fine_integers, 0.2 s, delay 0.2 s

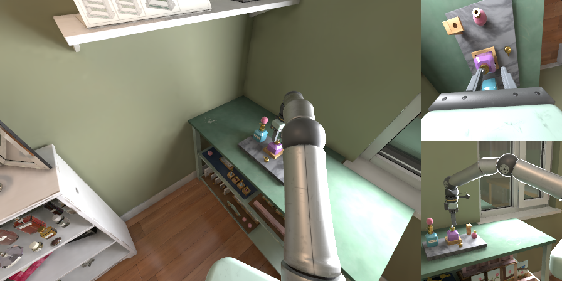R 722 116 159, 0 0 -100, -77 63 0, 42. Base. Camera 6 182 794, 64 27 -72, 39 -92 0
72249,11614,15940,-13449,28330,26,4191,0,0,0

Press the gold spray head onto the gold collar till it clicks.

68778,12610,14632,-23320,21077,5,4191,3,-3,0
